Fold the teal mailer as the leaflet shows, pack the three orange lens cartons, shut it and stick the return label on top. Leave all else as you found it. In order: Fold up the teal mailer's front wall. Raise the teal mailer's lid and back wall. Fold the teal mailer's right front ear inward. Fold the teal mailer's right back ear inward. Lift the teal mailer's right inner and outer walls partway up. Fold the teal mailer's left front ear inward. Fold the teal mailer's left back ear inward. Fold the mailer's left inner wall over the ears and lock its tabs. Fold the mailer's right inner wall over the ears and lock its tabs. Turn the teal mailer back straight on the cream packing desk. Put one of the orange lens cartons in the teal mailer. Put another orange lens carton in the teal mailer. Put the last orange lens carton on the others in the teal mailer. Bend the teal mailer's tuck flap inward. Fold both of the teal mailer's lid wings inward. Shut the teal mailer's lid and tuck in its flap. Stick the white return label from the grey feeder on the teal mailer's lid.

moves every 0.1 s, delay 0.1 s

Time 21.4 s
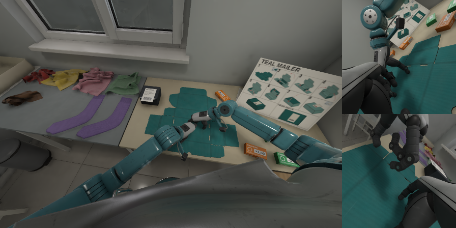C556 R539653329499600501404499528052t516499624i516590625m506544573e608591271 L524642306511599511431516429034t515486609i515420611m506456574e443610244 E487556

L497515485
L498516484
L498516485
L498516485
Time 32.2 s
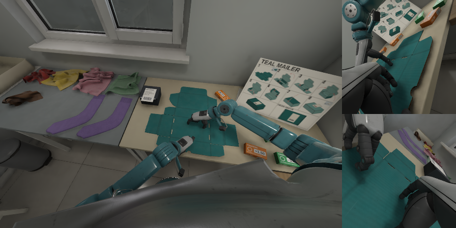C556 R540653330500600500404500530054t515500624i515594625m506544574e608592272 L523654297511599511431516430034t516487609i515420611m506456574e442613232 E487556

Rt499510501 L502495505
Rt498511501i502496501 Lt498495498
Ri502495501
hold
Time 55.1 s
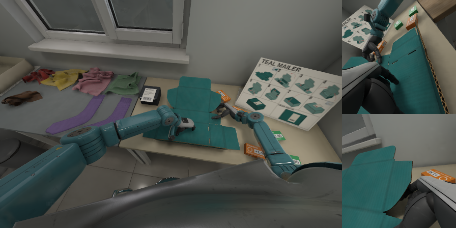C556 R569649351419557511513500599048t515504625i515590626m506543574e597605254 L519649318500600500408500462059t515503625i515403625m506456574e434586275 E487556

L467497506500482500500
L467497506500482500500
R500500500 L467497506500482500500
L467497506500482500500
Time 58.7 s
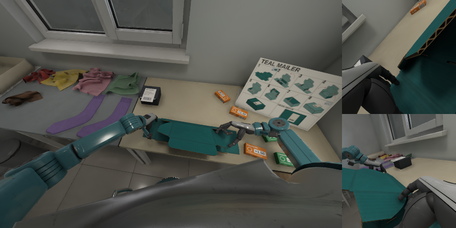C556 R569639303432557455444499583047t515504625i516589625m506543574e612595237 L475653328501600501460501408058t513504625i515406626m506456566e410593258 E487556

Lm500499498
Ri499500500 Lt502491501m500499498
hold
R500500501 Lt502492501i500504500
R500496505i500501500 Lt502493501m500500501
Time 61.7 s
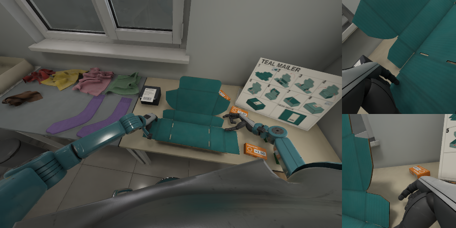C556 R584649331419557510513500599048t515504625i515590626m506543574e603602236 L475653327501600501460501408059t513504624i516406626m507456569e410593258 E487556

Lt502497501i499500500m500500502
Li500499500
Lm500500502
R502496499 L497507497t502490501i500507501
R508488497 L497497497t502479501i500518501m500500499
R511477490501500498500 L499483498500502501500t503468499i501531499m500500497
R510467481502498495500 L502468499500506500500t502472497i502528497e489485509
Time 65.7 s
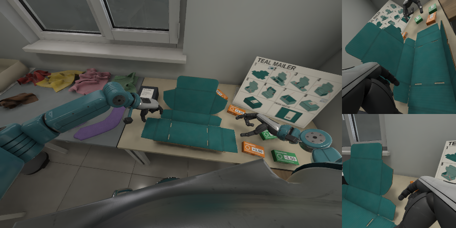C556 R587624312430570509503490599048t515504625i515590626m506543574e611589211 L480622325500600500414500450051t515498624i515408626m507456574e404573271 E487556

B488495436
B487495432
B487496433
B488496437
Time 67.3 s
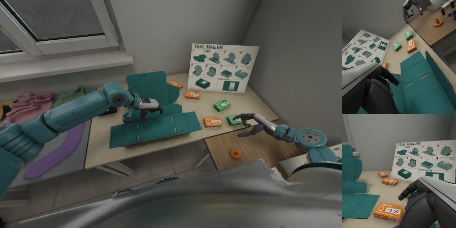C556 R582626313429570508501490599048t515504625i515590626m506543574e609591214 L480622325500600500413500450054t515500624i515406626m507456574e402572270 E487556

R452518505501490502500 L490502498500504500500
R450518505501490503500 L480507496500508500500
R450518505501490503500 L475521495500510500500
R450518505501490502500 L478534496500510500500
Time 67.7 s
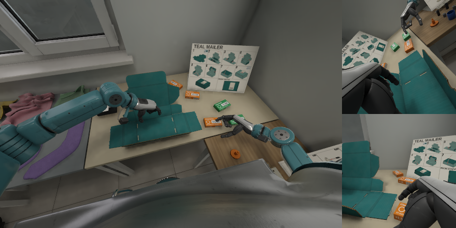C556 R560634315425567497486488598048t515504625i515590626m506543574e604599223 L475624324500600500410500457055t515500624i515406626m507456574e399573267 E487556

R451518505500491502500 L488542500500507500500
R452518505500492503500 L499545504
R454520505500495505500 L505545505
R458520504500499506500 L505541504
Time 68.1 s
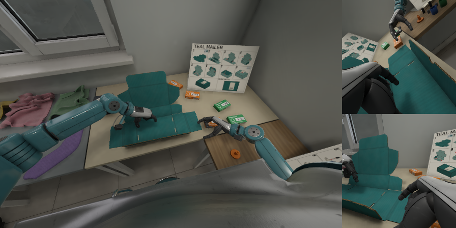C556 R542641316424564489475487596048t515504625i515590626m506543574e599604229 L470640324500600500406500465055t515500624i515406626m507456574e401578265 E487556

R467518503499503506500 L503530503
R476514502499504505500 L501519501
R487508501499503503500 L500512500
L500510500
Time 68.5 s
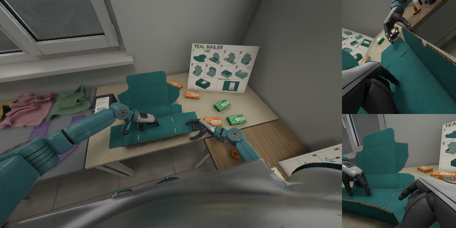C556 R526648318418557489478486596048t515504625i515590626m506543574e587610232 L472653325500600500406500465055t515501624i515406626m507456574e408584265 E487556

L499510500
R501501500 Lt500499501
hold
hold
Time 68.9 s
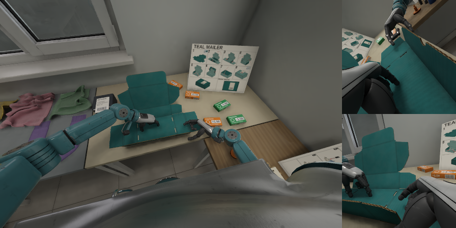C556 R526649318418557490478486597048t515504625i515590626m506543574e587610232 L472653326501600501406501465056t516502624i516407626m507456574e408584265 E487556

Lt499498500i499497499
hold
Lt499497500
R500500502
Li499497500
R500501502 Lt499497501
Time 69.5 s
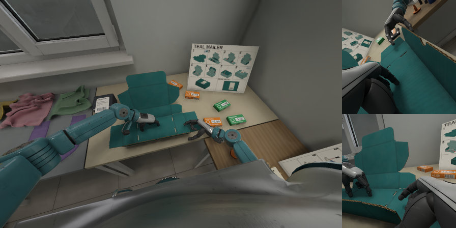C556 R526648318418557490478486597048t515504625i515590626m506543574e587610232 L472653326500600501406501465056t516502624i516407625m507456574e408584266 E487556

Li499497500
Lt498496501
Li499497499
R495499504 Lt499496500i500502500
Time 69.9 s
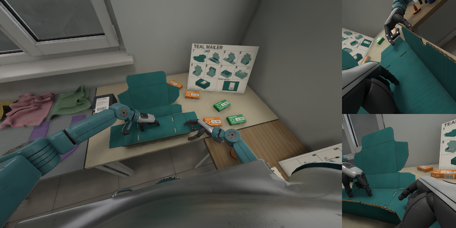C556 R526649318418557490478486597048t515504625i515590626m506543574e587610233 L472653326500600500406500465056t516502625i515406626m507456574e408584266 E487556

R488498508 Lt499492501i500507501m500500498
R487496515 Lt500489501i501511501m500500497
R494493523 Lt499491501i500508501m500500497
R496492527 Lm500500497
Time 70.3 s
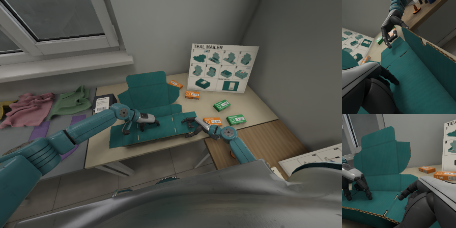C556 R522647324418557490478486597048t515504625i515590626m506543574e585611238 L472653326500600501406500465056t516502624i515406625m507456571e408584266 E487556

R490491527 Lt499492501i500507501m500500497
R482493523 Li500506501m500500497
R475495519t501502500 Lt499493501m500500497
R472499513t502502500 Lt499492501m500500497
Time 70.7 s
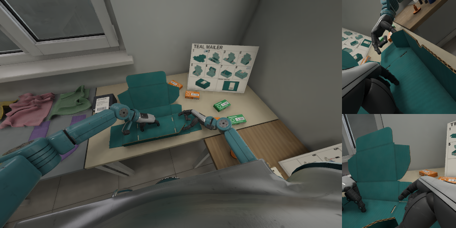C556 R516644333418557490478486597050t514502624i515590626m506543574e581612247 L472653326500600501406501465056t516502624i515406626m507456568e408584265 E487556

R470502506 Lt499491501i500507501
R471505498t502503500 Lt499490501i500508501m500499498
R474507491t502503500e492502496 Lt499489501i500509501m500499498
R479509487e498501494 Lm500499498
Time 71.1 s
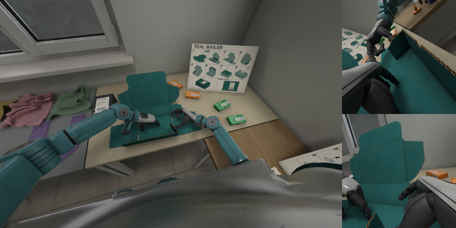C556 R504645333418557490478486597048t515504624i515590626m506543574e576613249 L472653326500600501406501465057t516502624i515406626m507455565e408584265 E487556

R483509485 Li500510501
R488506489 Lt500488501m500500499
R494503495
Rt500499500
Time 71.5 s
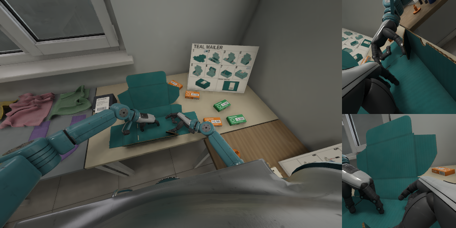C556 R499647328418557490478486597046t516505624i515590626m506543574e575614246 L472653326500600501406501465056t516502624i515407626m507455563e408584266 E487556

Rt500498500
R504500505
R511498513
R520497518t499498500
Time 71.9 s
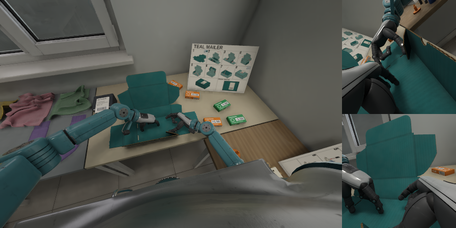C556 R501647330418557490478486597047t516504624i515590626m506543574e575613247 L472653326500600501406501465056t516502625i515407626m507455563e408584266 E487556

R528498517t499498500 Lt499490501i500509501
R533499513499500498500
R534497510498500496500
R528495509495499492500t499500500
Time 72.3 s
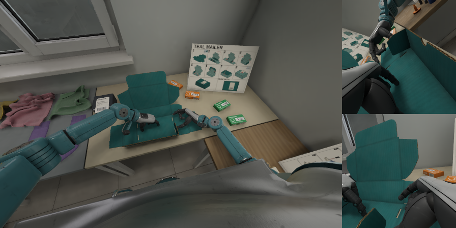C556 R514646335420559489478488597049t515503624i515590626m506543574e583611251 L472653326500600501406501465056t516502624i515407626m507455563e408584266 E487556

R519492509492498488500
R511490510490498485500
R509489510489499484500
R509489510489499483500
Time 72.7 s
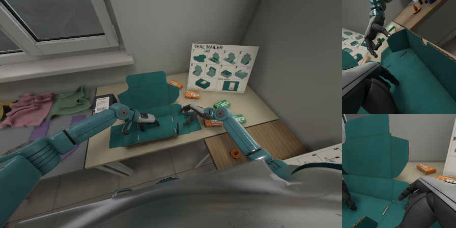C556 R520643338431570480475503597049t515503624i515590626m506543574e588609257 L472653326500600501406501465056t516502624i515407626m507455563e408584266 E487556

R509490511489498483500
R508490511489498483500
R508490511490498484500
R507492512490498484500
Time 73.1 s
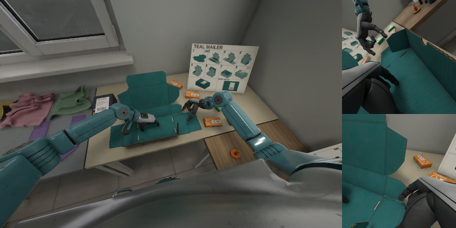C556 R525638342452581466477526594049t515503624i515590626m506543574e589603273 L472653326500600501406501465056t516502624i515407626m507455563e408584265 E487556

R504495515489497484500
R498499522488496484500
R491505529488495485500
R485509532489495487500
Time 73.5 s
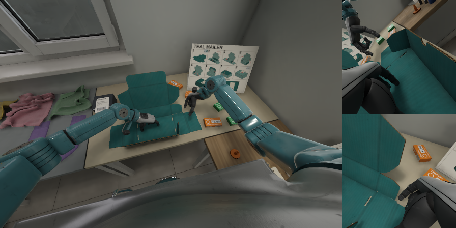C556 R526638348470583452480543588049t515503624i515590626m506543574e584598285 L472653326500600501406501465056t516502624i515407626m507455563e408584266 E487556

R481511530489497491500
R480510519491501497500
R480509504495505506500
R487504490497508510500
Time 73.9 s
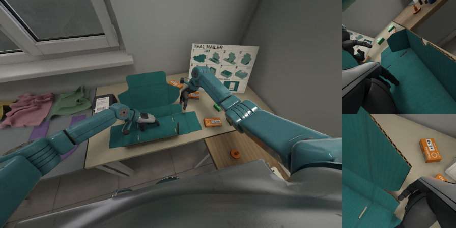C556 R519641357478577440482558580049t515503624i515590626m506543574e566587301 L473653326501600501406501465056t516502625i515407626m507455563e408584265 E487556

R498496481498508510500
R504492478498508510500
R503495478497509513500
R500497479496510515500
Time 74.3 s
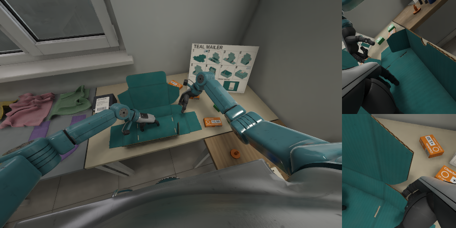C556 R517639350460570441482557580050t515503624i515592626m506543574e571594294 L472653326500600501406501465056t516502624i515407626m507455563e408584265 E487556

R497499480496511516500i500498500
R493499481496511516500
R490500482496511516500i501497500
R485502484496509513500t501500500
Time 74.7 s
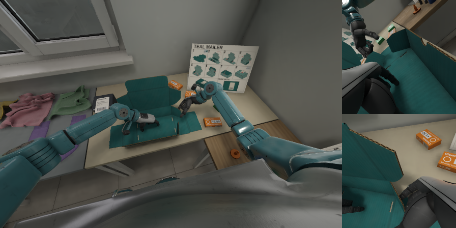C556 R514637340434554448482557580049t514503624i515591625m506543574e577604279 L472653326501600501406501465056t516502624i515407626m507455563e408584265 E487556

R479503486497505508500
R474505490499502504500
R472508496
R475511502i500499500
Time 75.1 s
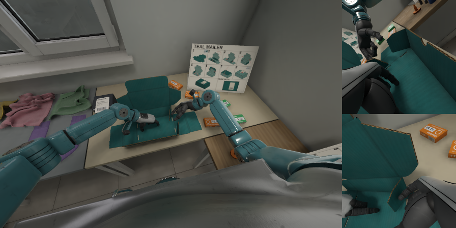C556 R504639336427547450482557580048t515503624i515589625m506543574e573607274 L472653326500600501406501465056t516502624i515407626m507455563e408584266 E487556

R478511506
R484508505i500501500
R492504503
Ri500502500
